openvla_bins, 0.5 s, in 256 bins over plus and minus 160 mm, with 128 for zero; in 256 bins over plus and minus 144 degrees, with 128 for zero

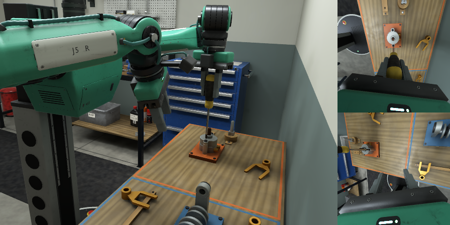R -11 12 606, 23 76 60, -17 64 -75, 52. L 124 -60 762, -4 96 28, 80 20 -57, 29. Base. Camera 398, 4 -95 -32

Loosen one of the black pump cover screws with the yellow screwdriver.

128 128 128 128 128 128 121 127 128 129 126 182 146 0 128 128 128
